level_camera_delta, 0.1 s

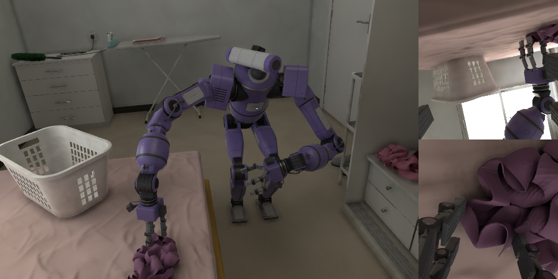R -284 888 978, -3 100 -6, -25 -7 -97, 66. L 102 788 1201, -96 26 -9, 9 0 -100, 128. Camera 1375, -3 43 90, 100 7 0

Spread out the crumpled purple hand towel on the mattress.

R501505499 L500500500
